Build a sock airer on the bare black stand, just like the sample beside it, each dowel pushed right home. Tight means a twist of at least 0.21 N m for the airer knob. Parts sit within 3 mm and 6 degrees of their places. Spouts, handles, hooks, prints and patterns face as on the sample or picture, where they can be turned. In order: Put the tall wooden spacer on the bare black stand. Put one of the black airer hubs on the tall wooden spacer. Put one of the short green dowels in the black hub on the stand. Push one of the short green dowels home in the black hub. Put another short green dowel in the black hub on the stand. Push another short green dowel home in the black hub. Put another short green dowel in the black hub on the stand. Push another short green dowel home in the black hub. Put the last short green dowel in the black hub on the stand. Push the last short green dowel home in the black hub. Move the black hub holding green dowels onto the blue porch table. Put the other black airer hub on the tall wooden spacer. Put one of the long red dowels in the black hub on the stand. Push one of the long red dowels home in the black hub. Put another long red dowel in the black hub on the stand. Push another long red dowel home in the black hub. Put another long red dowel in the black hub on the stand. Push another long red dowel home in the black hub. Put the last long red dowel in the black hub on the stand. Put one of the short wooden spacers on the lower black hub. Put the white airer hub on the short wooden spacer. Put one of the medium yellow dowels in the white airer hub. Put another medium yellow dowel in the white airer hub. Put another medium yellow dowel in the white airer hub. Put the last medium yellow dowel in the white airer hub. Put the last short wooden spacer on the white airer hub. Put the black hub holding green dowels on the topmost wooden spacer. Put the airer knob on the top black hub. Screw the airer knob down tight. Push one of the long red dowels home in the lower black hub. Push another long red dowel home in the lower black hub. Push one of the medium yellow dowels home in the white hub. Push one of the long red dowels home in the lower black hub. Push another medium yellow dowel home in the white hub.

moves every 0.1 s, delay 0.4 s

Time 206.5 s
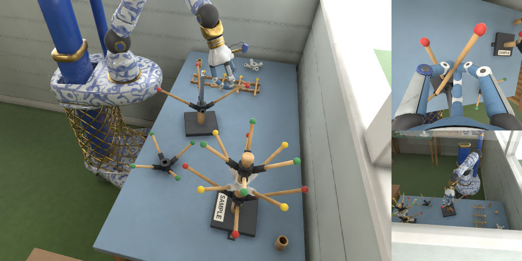C545 R531645449535588468434499425004t500485646i505505644m494506644e459567531

R471518483501516486500
R476516490501512489500
R483512497501508493500
R490508501500504497500
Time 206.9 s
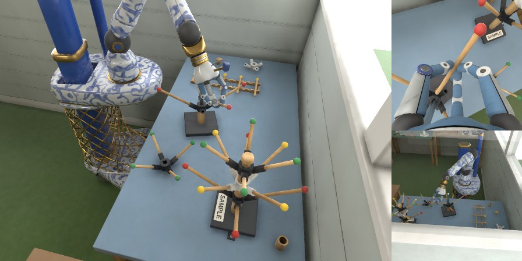C545 R519650429542581458413521455004t500485646i505505644m494506644e459566522

R496504502500502499500
Rt500517491i485488489
hold
R500500500
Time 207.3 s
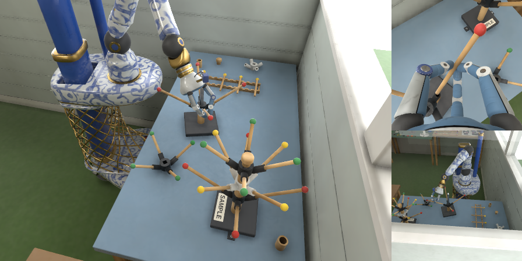C545 R510656425546575452411534470004t500485646i505505644m494506644e450562514

hold
hold
R500501501498499499500
R500502503496499500500
R499502505495500500500
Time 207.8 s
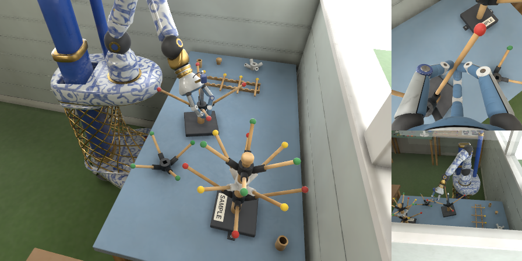C545 R509657426545575452411535471004t500485646i505505644m494506644e449561513

R499503507496500500500e501499506
R498504506e503501507
R499504505499499498500e505502506
R500503504500496495500e507502505
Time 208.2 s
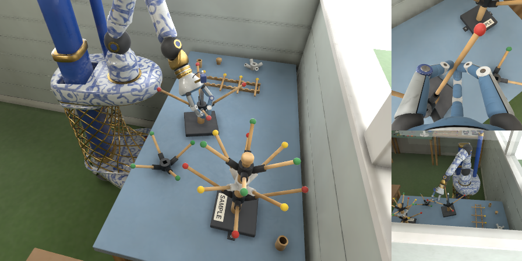C545 R509657426546573449411534469004t500485646i505505644m494506644e447560512

R499502502501494493500e508503502
R498503501501492490500
R499502500501491487500
R499501499501492487500
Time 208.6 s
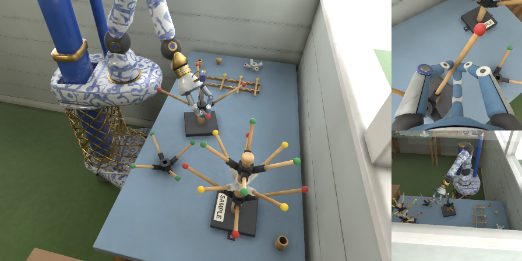C545 R509659429548570448413535467004t500485646i505505644m494506644e448561514

R499501499501493489500
R499501500501494492500
R499501500501496495500
hold
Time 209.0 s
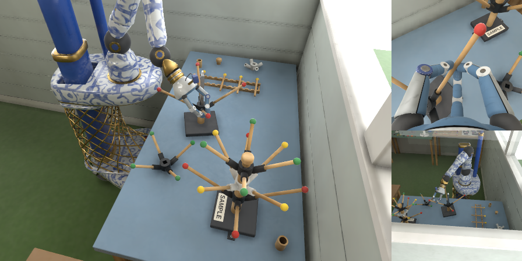C545 R508659429562563454422547458004t500485646i505505644m494505644e452563513

hold
hold
R500502503501499500500
R500504506502499501500
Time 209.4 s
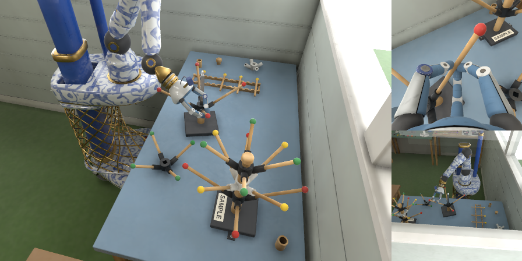C545 R508660429573555460432556453004t500485646i505505644m494506644e455565509

R500506508503499502500
R500507509504499502500
R500506508503499501500
R500504506
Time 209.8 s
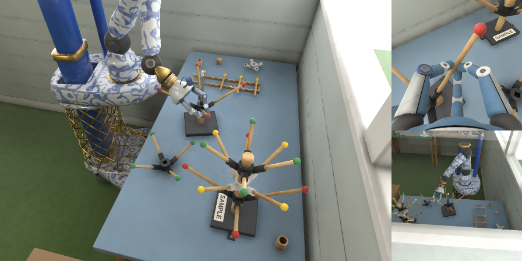C545 R508660430574556462433557453004t500485646i505505644m494506644e455565508

hold
Ri484489488
hold
hold
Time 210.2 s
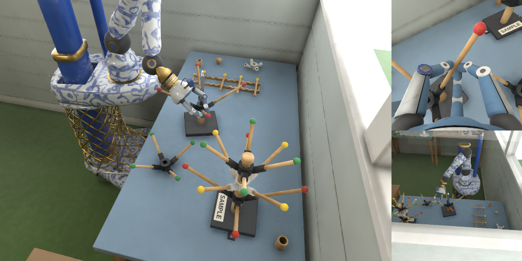C545 R508663433573559465432557454004t500485646i505505644m494506644e455565508

Rt500509496i491494495m508494495
R500500501499499500500t500499500i500499500m501500500
Ri501500500m499500500
R499500501500500500500t500499499i501501499m499501499
R496497502t500499499i501501499m498501499
R493494503501500500500t500498500i501501500
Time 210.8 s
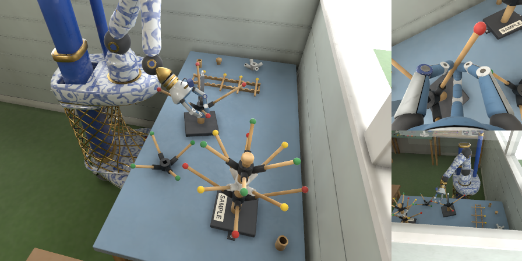C545 R508663434573559465432557454005t500485646i506506645m494506644e455565508

R491492504t500498500i502501500
R491493504t500499500i505502501m495502501
R494495503t500501500i506502501m494502502
Ri505501501m494501502
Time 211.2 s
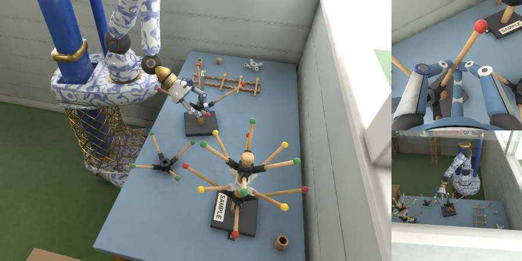C545 R508663434573558465432557454010t500482646i508507645m493507644e454564509

Ri504501501
hold
Rm498500501
hold
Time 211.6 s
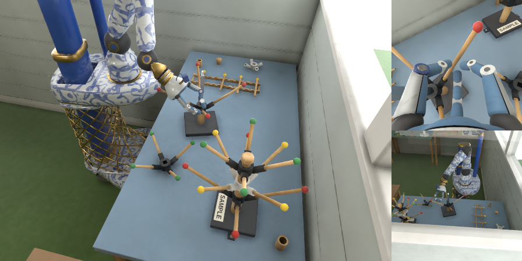C545 R504660436573559465432558454017t500481646i513509645m488509645e449562510

R498498501
R495495502
R492492504497497503500
R490489507493491507500
R489487510489485511500
R489486513486480515500
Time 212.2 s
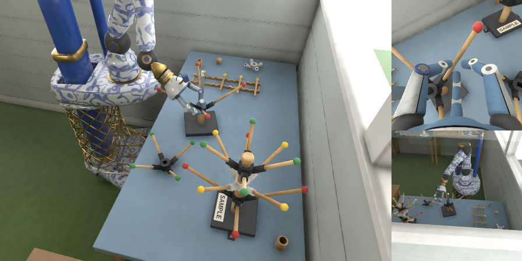C545 R504660436573559465432558454020t500482646i515509646m484509647e448561510

R489485516485476517500
R489485518484474517500
R489486521484472516500
R490487525485471515500
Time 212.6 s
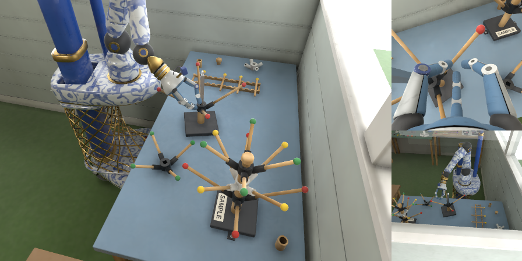C545 R500655439572562468434546441020t500482646i516510646m484509647e437557512

R490488530486470515500
R490489535486469515500
R491491540487469514500
R492494545488468513500
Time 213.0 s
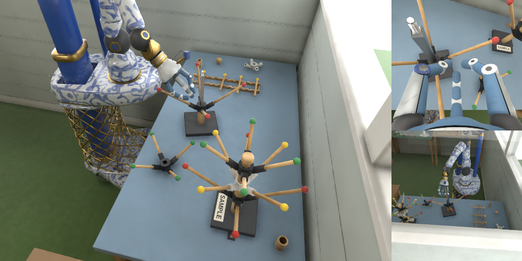C545 R495649447565572478455514412020t500482646i516510646m484509647e417554514

R493495547489467511500
R495496548490466510500
R497498549491465509500
R500499548491465508500
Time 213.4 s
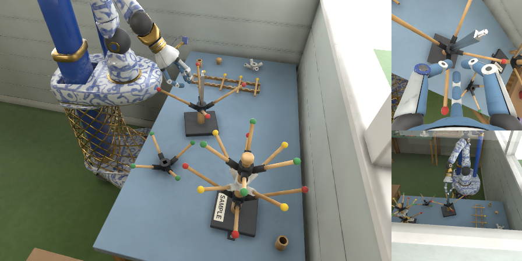C545 R490645462557581488497487401020t500482646i516510646m484509647e401555517

R502501547491463506500
R503503545492463505500
R505505544493463504500
R506507544494463503500
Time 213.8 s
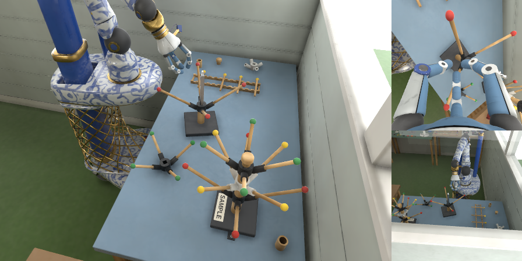C545 R488643480549587497541474412020t500482646i516509646m484509647e392557519

R507510544495462502500
R508513543496463501500
R509516543497463499500
R510519543498463498500
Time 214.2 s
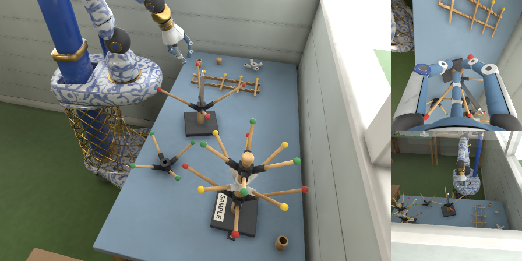C545 R489644501539591509584468456020t500482646i516509646m484509647e391558516

R511521542499462498500
R512522540500463497500
R511523539501464495500
R511522537502464494500
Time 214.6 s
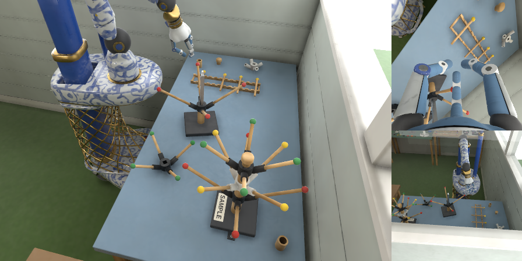C545 R492649520530593521594467509020t500482646i516509646m484509647e400556512

R513523536503464493500
R513525536504465493500
R512527536505467492500
R511530534505471492500
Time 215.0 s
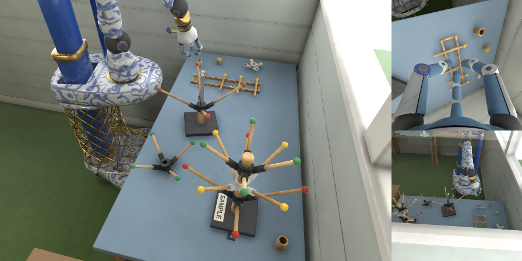C545 R497658538520592533574464557020t500482646i516510646m484509647e418554516

R508531531505478493500
R506530526504485495500
R503525519503492497500
R502517512e515509512
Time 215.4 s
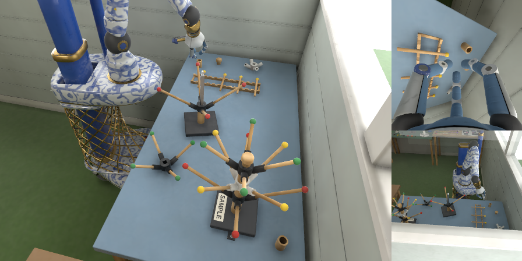C545 R502669553509589544532455584020t500482646i516510646m484509647e437557530

R501510506501499499500
hold
R500501500
R500500500500501500500
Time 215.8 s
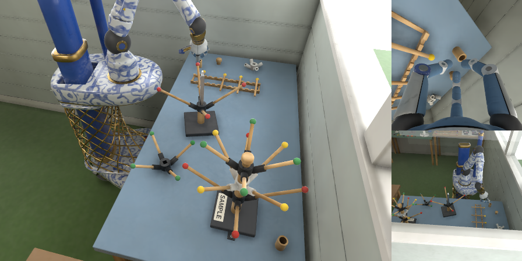C545 R505681565504586550507450586020t500482646i516510646m484509647e451564538

hold
hold
Rt500497500i512506500m490507499
hold
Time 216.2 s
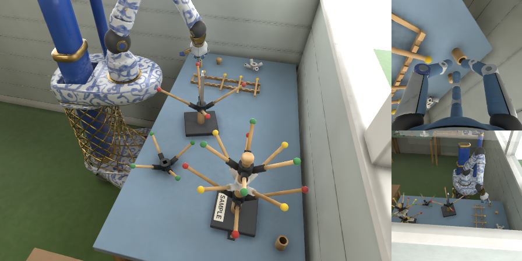C545 R505683566504586551505449586020t500482646i516510646m484509647e453565540

Ri512507500m488507500
Ri511506500m488507500
hold
Rm495503500
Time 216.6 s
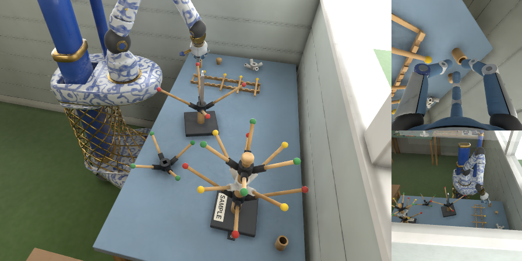C545 R505684566505586551506449586024t500481646i518511646m482510647e453565540

hold
hold
hold
R500505503
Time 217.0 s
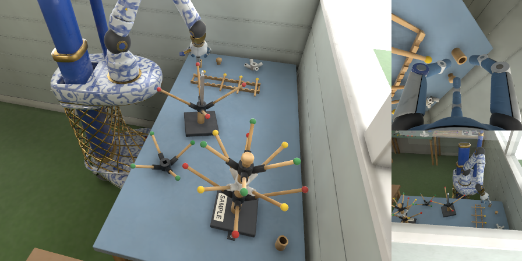C545 R505684566505586551506449586047t500479646i532518646m468519646e453565540

R500511506500500501500
R500518510
R500522513499499501500
R500519511
R500513507500500500500
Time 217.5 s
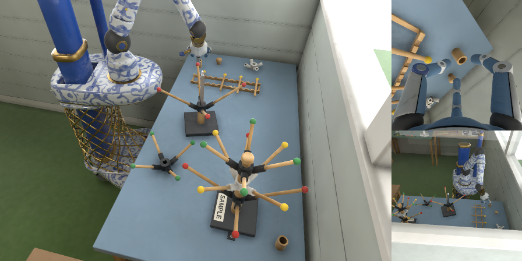C545 R505684567505586551506449586050t500479646i534519646m466520646e454565541

R500506503
hold
hold
hold
